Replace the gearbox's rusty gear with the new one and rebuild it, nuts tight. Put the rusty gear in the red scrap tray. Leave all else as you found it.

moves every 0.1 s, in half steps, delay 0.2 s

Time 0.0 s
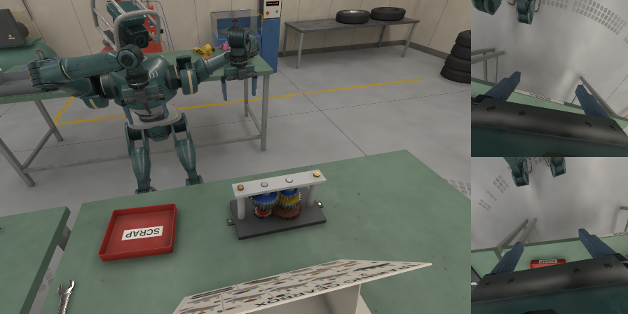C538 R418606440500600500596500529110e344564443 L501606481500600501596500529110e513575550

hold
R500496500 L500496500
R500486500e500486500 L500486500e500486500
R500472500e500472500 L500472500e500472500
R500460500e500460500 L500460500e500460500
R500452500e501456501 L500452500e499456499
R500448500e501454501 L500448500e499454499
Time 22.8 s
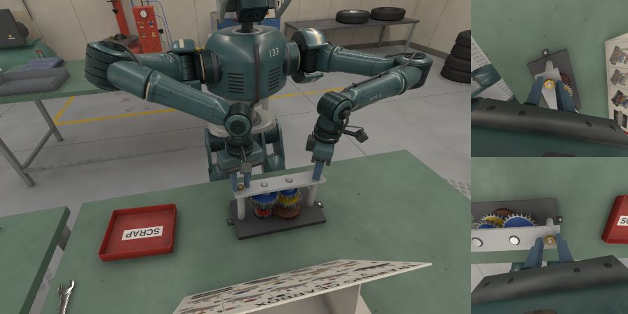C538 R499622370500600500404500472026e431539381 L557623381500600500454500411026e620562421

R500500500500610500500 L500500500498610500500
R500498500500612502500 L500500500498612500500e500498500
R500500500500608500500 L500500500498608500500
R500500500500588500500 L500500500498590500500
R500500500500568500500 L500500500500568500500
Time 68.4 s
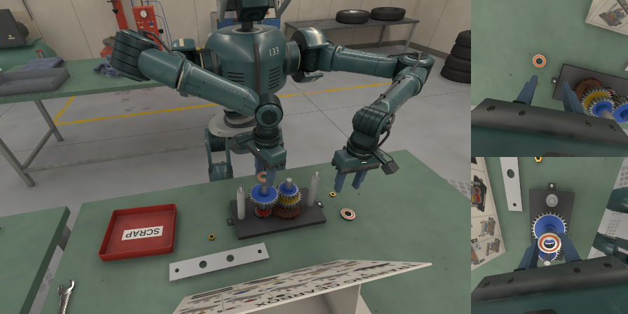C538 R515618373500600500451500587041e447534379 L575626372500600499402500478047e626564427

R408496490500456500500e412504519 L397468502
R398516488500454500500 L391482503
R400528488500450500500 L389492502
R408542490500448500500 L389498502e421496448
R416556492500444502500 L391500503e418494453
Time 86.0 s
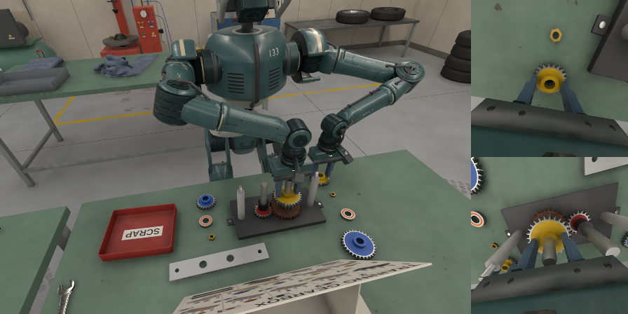C538 R535638377500600500402500478047e464558374 L574655414500600500402500479047e636577447

R500500500500500500466
L500498500
L500488500
R500498500 L500474498
R500486500 L498452498
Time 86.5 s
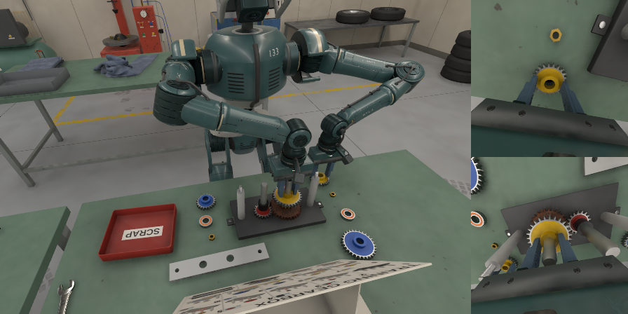C538 R535638377500600500402500478034e464558374 L574655414500600500402500479047e636576447

R500472500 L497430495498500500500
R500446498 L490412490496500499500
R500422500 L483404482492500498522
R500410498 L472406469488500497500
R498414498e493472505 L462416459484500497500e478458450
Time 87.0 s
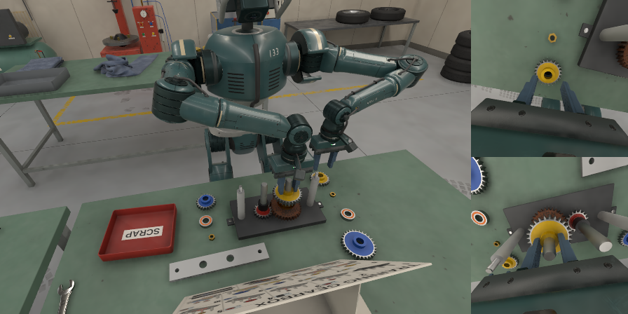C538 R535633377500600500402500478034e463556374 L573641412500600499402500479047e637571447

R491414494e482454508 L450428450480500496500
R476420487e469450510 L441442444477500495500
R449444472e443466506 L432458436473500494500
R422474456e420490503 L428472429471500494500
R405492446e407502504 L425484424471500494500
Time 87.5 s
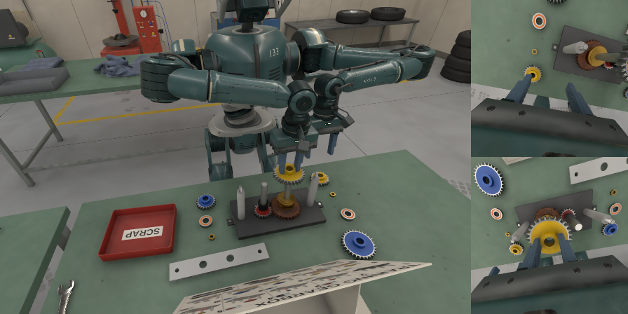C538 R531609375500600500402500478034e455544376 L560619399504598480402500479069e627560429

R403496446e408506508 L424490426471500494500
R405498448e415508512 L431494432470500495500
R407496449e418508517 L442498440474500496500
R407498449e424510520 L458500458480500496500
R407496449e429508523 L475498474488500497500
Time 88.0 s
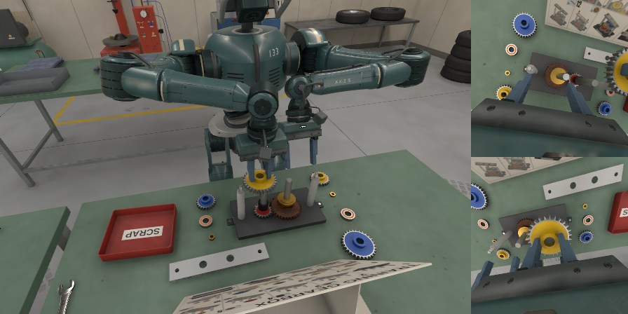C538 R509608363500600500402500478034e436545377 L543615382510590458402500479069e611558413

R407496449e435508525 L488498489
R405494448
R407496449
R407498449 L500500500
R407498449
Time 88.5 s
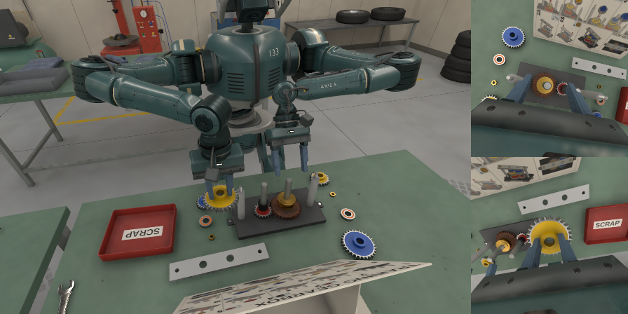C538 R484608349500600500402500478034e418548383 L537615375511586449402500478069e604558408

R407502449
R407510449
R409520449e476512515
R414534452e484514509
R422546456500500500500
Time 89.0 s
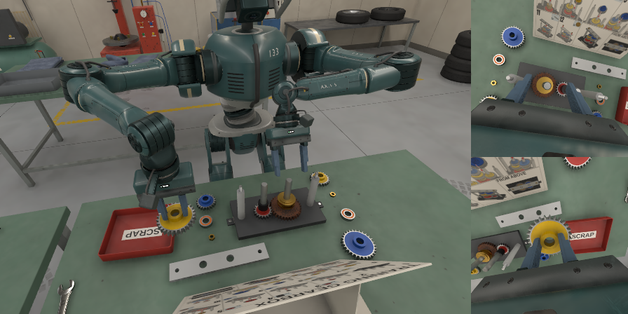C538 R460610335500600500402500478034e407552389 L536615375511586449402500478069e604558408

R431566462
R444578467
R458590476
R473592484
R484596490
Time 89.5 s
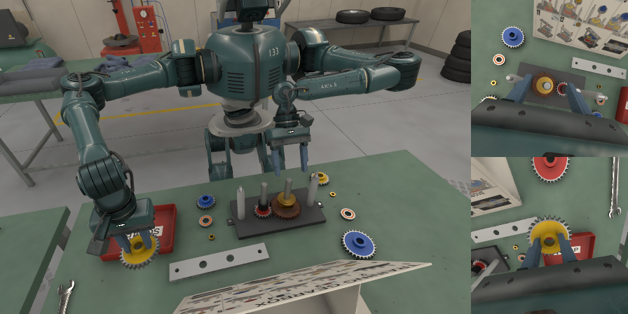C538 R440625324500600500402500478034e405559390 L537615375511586450402500478069e604558408

R491592496
R498574500
R502552500
R504532501
R502520500
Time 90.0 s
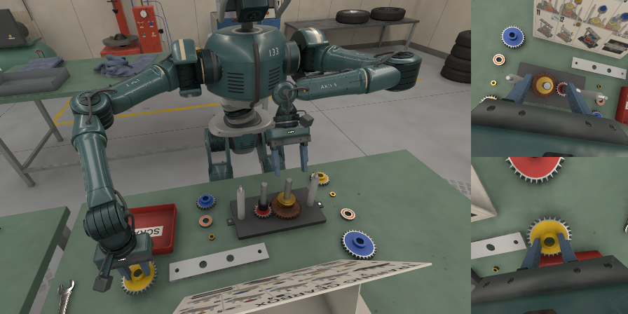C538 R435649321500600500402500478034e408569387 L536615375511586450402500478069e604558408

R502506500
hold
hold
R500500500500500500513 L502512502
L502526502
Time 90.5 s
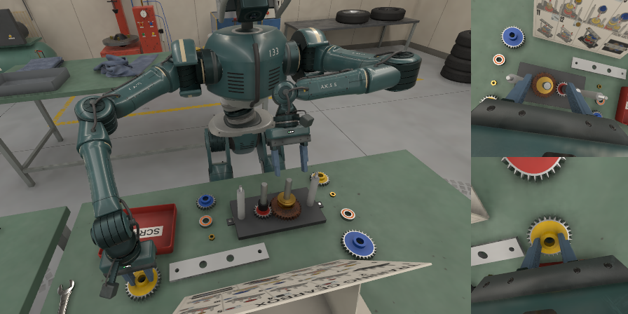C538 R435655321500600500402500478034e409572386 L537615375511586450402500478069e604558408

L502548502
L500568500
L500580500
L500582500
R500500502 L500582500
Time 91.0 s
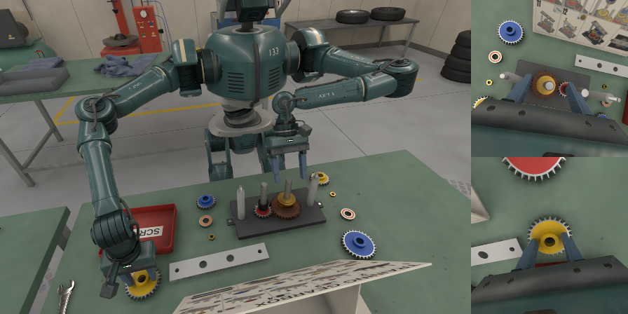C538 R435655321500600500402500478047e409572386 L537627375511586450402500479069e603566407

R500498502 L500576502
R500488500e498488502 L500556500
R500472500e496480501 L500534500500500500460
R504444501 L500516500500500500460
R505422503 L500504502500500500460
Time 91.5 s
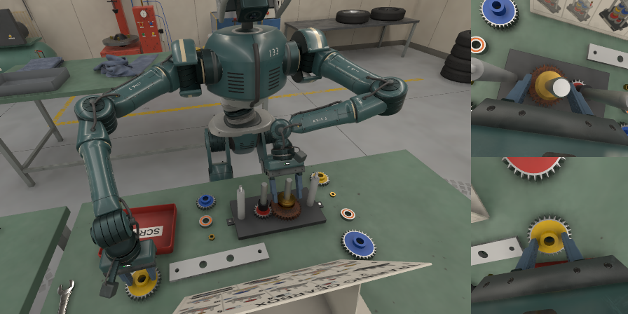C538 R435654322500600500402500478047e409571386 L537644375511586449402500479069e601575407

R515406507498500500500 L500500502500500500460
R526400514496500499500 L502500500500500500490
R542404522494500499500 L502500500500500500490
R555416529492500498500 L502498500500500500490
R568434535490500498500 L502486500
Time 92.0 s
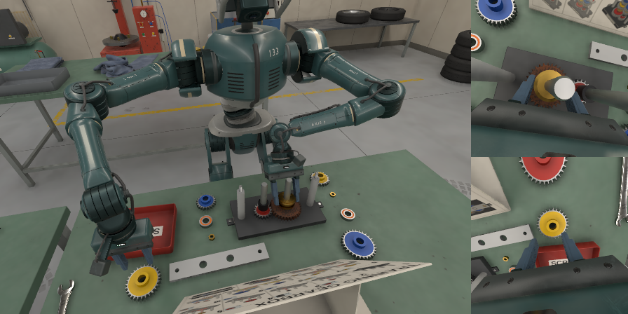C538 R438634323500600498402500478047e404562389 L537646375511585449402500479056e601576407

R581446542488500497500e496472507 L502472500
R590464548486500497500e502478502 L502446500
R593478551486500497500e509482496 L502426500
R595490552487500495500e517484489 L502416500
R595496552487500495500e524488483 L502412500
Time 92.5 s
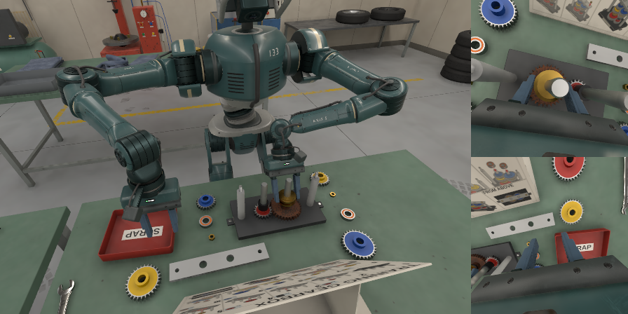C538 R457617333502599488402499478047e402555392 L536641375511586450402500479056e602573407

R595498552487500495500 L502410500
R597498552486500497500 L506412501
R599498553484500497500 L525420506
R596500550484500497500 L546432512
R595500552487500495500e571484467 L574458518
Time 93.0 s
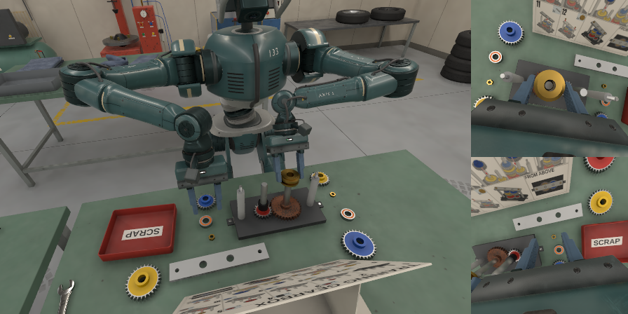C538 R484615348505596474402500478047e413551385 L537617376511586450402500479056e606558410

R595498552487500495500 L595482523498500500500
R595498552484500497500 L607496528
R595498552484500497500 L607498526
R595498552486500497500e605488478 L607500515
R594498549487500495500e609488487 L609498508
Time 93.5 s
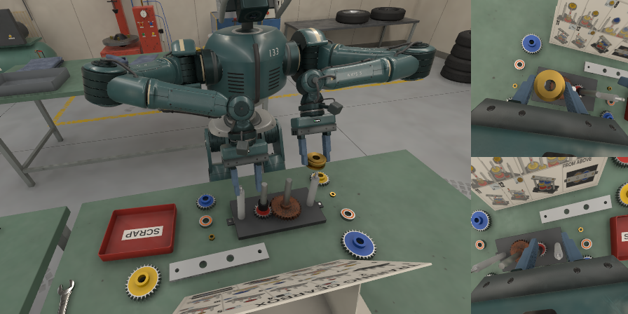C538 R507615360508592462402500478047e429548378 L557610381511585449402500479056e623557425

R588498546487500495500 L611498508
R578498544488500497500 L609498516498500500500
R556498533490500498500 L607498526
R536498520 L603496535
R517500508 L595496542498498498500
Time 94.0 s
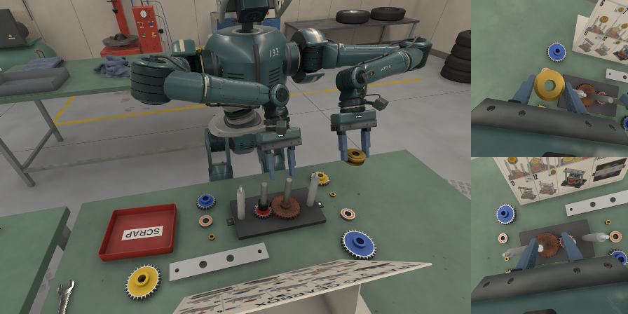C538 R532615374510586451402500479047e460546375 L588610385511585449402500479056e641562463

R503500503 L583498543
L561498530
L541496517
L519496506
hold
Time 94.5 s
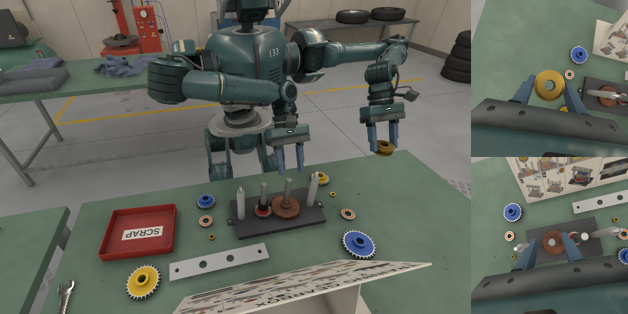C538 R535615376511586449402500478047e462547376 L608610395511585449402500478056e641566486

hold
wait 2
R500512500
R500530500
R500556500
R500576500
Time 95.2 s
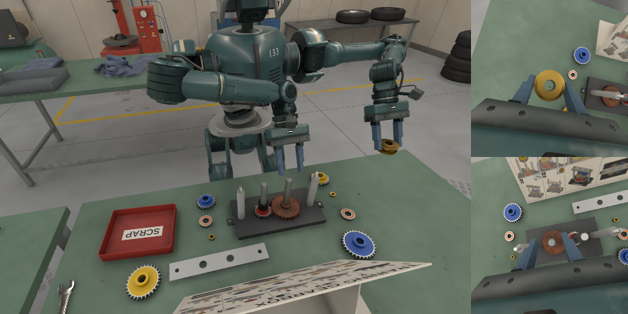C538 R535615376511586449402500478047e462547376 L610610396512585449402501478056e641566488

R500588500e518548494
R500590502e519548496
R500588502e519548498
R500586502 Le500504502
R500564500
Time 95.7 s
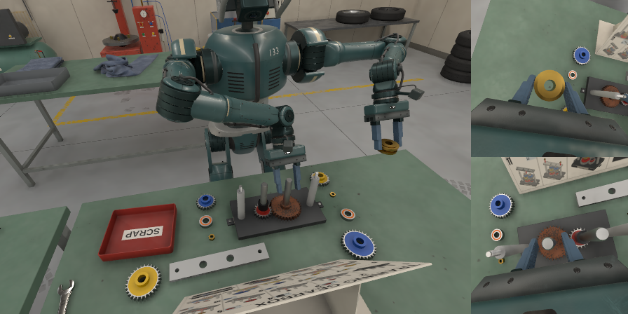C538 R535637375511586449402500479047e468561374 L610610395512585449402500478056e641565488

R500540500
R500516500
hold
hold
R500500500498500500460
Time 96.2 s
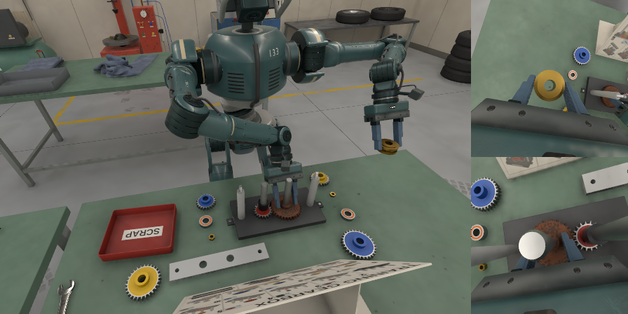C538 R535650375511586449402500479047e469568374 L610610395512585449402501478056e641566488

R500500500498500500460
R500500502500500500460
R500500502500500500465
hold
hold
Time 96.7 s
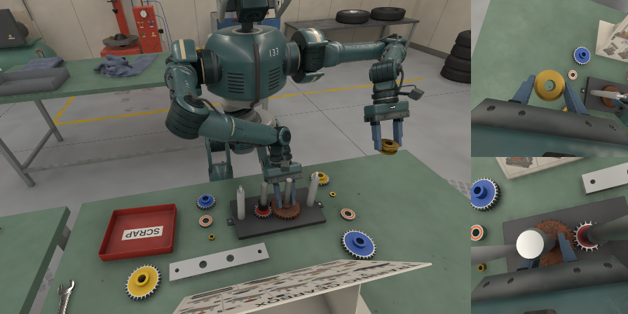C538 R535650375511585449402500479034e469568374 L610610395512585449402500478056e641566488

R500498502
R500486502
R500470500
R500440500500500500500e490456498
R500418500e488442499 Le500500502
R502408500e484442500
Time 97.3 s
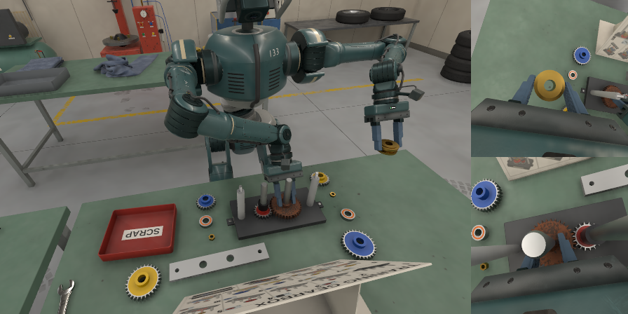C538 R535647375511586449402500478034e469567374 L610610395512585449402500478056e641566488

R500406502e485446505
R500400500e482442506
R500406500e480450506
R498410500e482450508
R488412497e473448510
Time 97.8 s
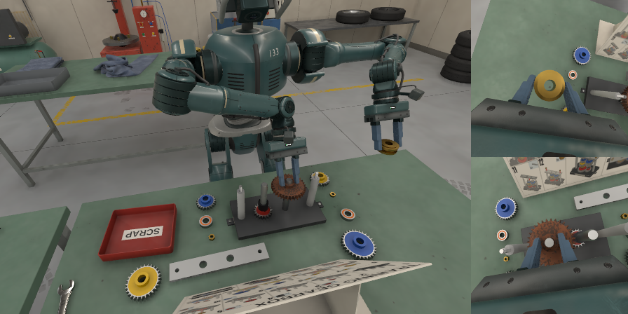C538 R535623376511586449402500479034e465552375 L610610395512585449402500478056e641566488

R453430492e439460507
R417458486e405478504
R394482481e386490508
R388492479e380500516
R385496481e373504527
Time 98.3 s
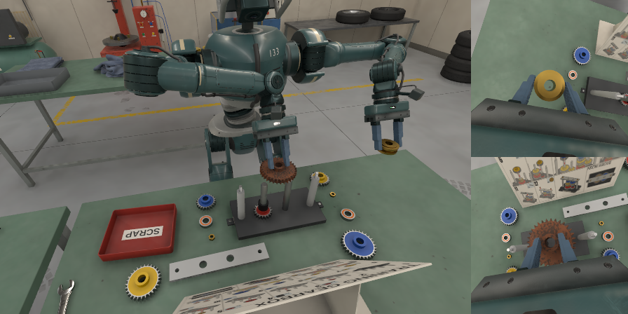C538 R523607373512585449402500478034e451542376 L610610395512585449402500478056e641566488

R387496481e371510539
R391496476e376518551
R390496470e378526563
R391496464e383528575
R392496462e389534584
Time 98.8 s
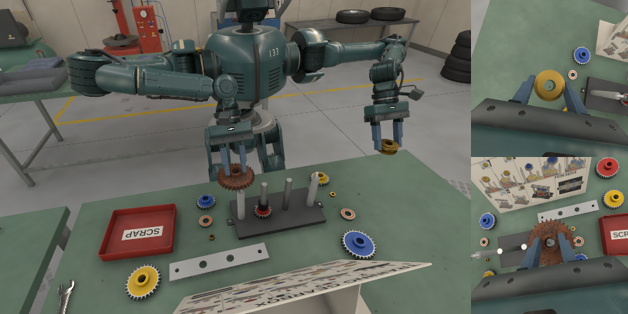C538 R491607366511585449402500478034e411546388 L610610395512585449402500478056e641566488

R388496467e399540595
R386496477e410546603
R388496490
R384496497
R385504501
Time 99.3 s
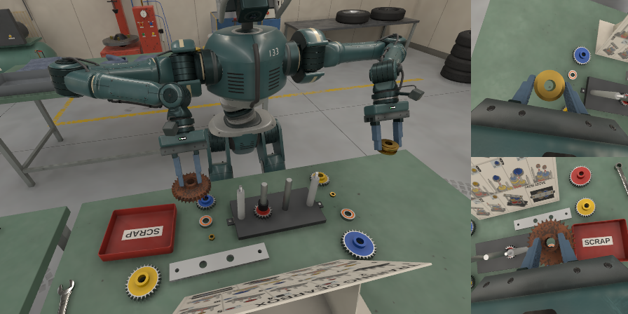C538 R461607359512585449402500478034e385558413 L610610395512585449402500478056e641566488

R389514500
R397534496
R404552489
R423572489e496526554
R440586493e501520533
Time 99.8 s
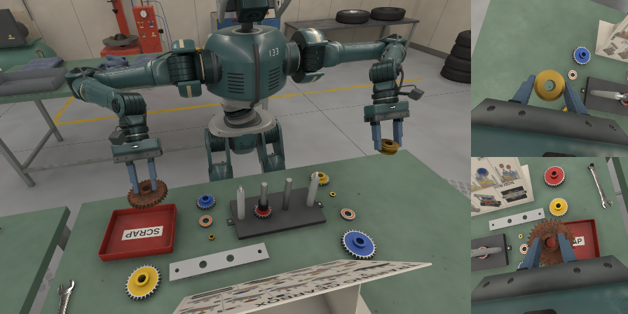C538 R436613358512585449402500478034e376569437 L610610395512585449402500478056e641566488

R462592496
R478586499
R491564502
R500538502e500482484
R504514501e501484484
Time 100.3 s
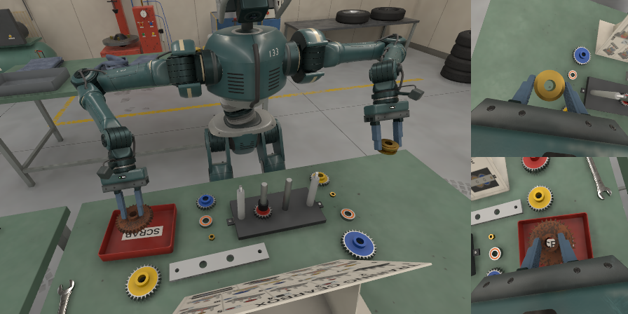C538 R423636356511585449402500479034e376573445 L610610395512585449402501478056e641566488

Re501494494
hold
hold
R502506502
R502516502
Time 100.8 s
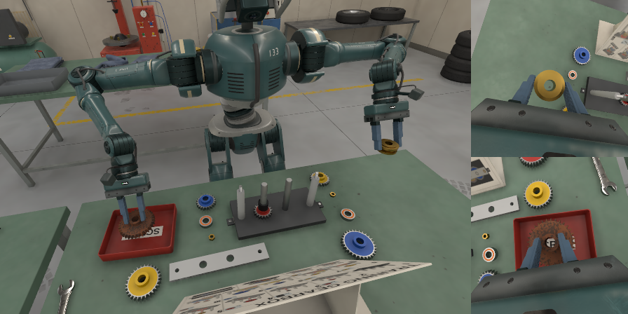C538 R423640356511585449402500479034e376570442 L610610395512585449402501478056e641566488

R500530502
R500540502
R500538502
R502530502
R502520502
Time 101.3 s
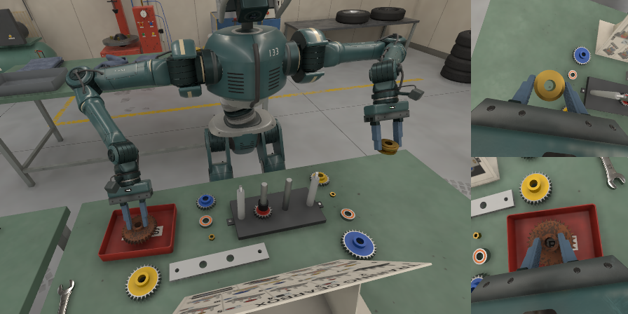C538 R423648356511585449402500479034e376570439 L610610395512585449402501478056e641566488

R502514502
R500504502
hold
hold
R500502500500500500513
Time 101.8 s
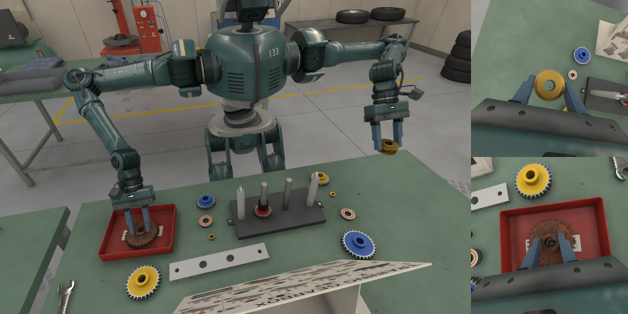C538 R424653356512585449402500479034e377569435 L610610395512585449402501478056e641566488

hold
hold
hold
R500494502
R500482502
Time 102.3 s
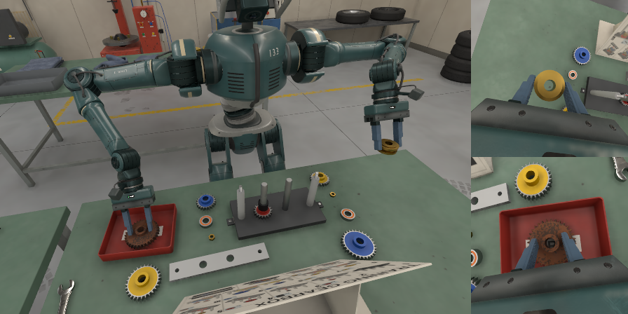C538 R424653356512585449402500479047e377569435 L610610395512585449402500478056e641566488

R500462498
R501438496e495496523
R506434473
R514458438
R523482407
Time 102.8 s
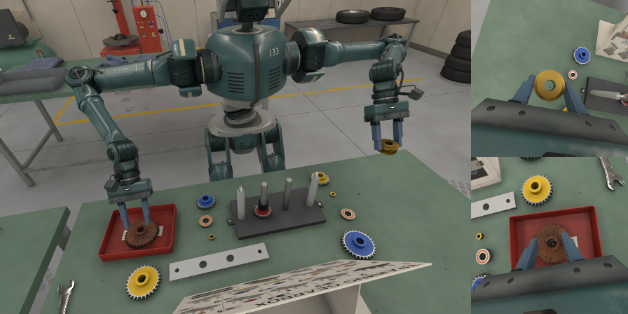C538 R424643355512585449402500479047e376569439 L610610395512585449402500478056e641566488

R525494397
R525498397 L500498500
R524500399500500502500
R525500397
R525500397
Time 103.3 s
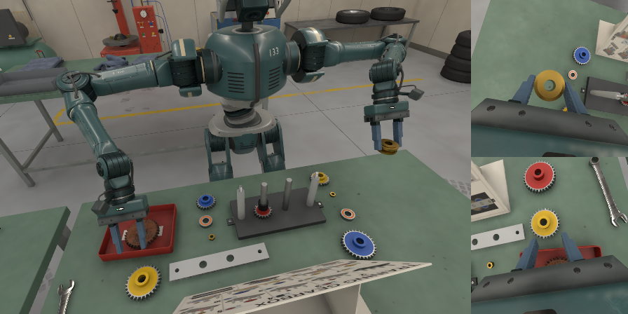C538 R430639331512585449402501479047e382566419 L610610395512585449402500478056e641566488

R525500397
R525500397
R525500397
R522500398
R522504402
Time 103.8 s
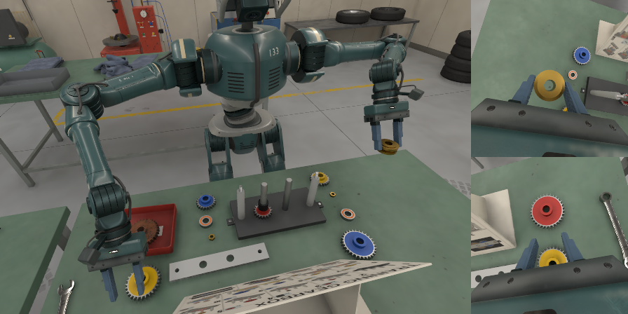C538 R437639301511586449402500478047e401567393 L610610395512585449402501478056e641566488

R519516414
R513526439
R505530470
R498522491
R496510499
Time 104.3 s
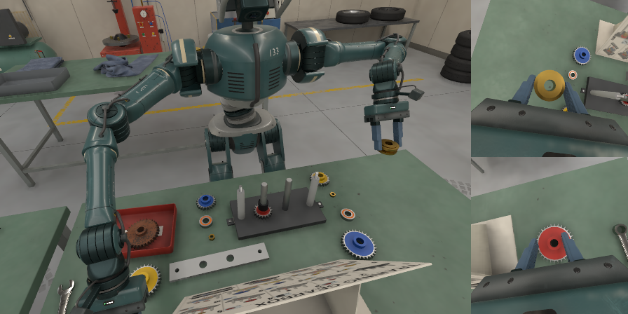C538 R442643282511586449402500478047e418574381 L610610395512585449402500478056e641566488

hold
hold
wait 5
R495506503
R494516507
R494530509
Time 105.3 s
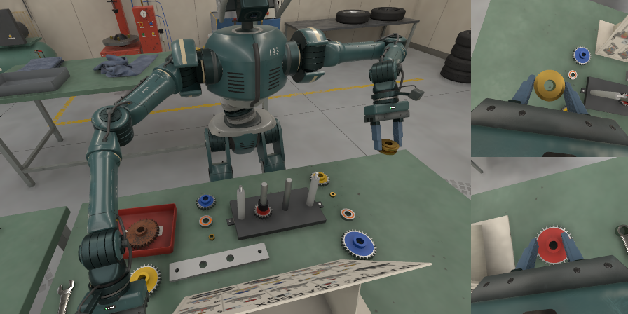C538 R442645282511585449402500479047e420576380 L610610395512585449402500478056e641566488

R497536505
R500532502
R500524502
R500512502
hold
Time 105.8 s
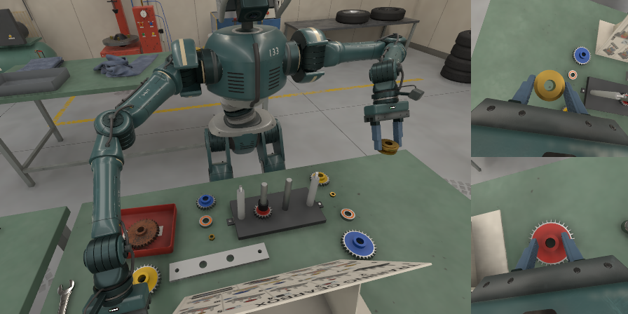C538 R441653283511585449402500479047e421580381 L610610395512585449402500478056e641566488

hold
R500500500500500500460
R500500500500500500460
R500500500500500500460
R500500500500500500462
hold
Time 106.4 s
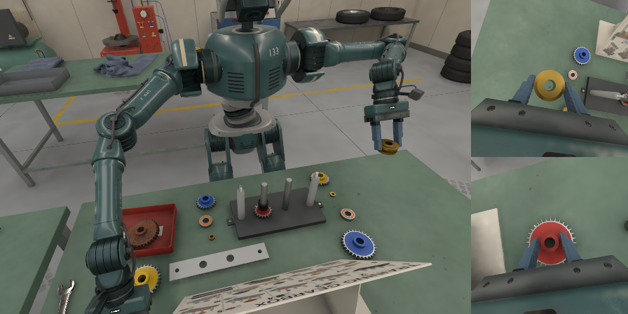C538 R441654284511585449402500479034e421581381 L610610395512585449402500478056e641566488

hold
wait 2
R500486500
R500468500
R501434496e481456502
R500406498
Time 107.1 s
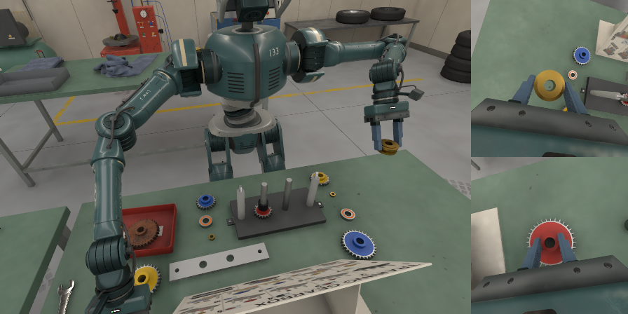C538 R440653284511586450402500479033e421580381 L610610395512585449402501478056e641566488

R502382502
R507378508
R517380516
R529390527
R546402543
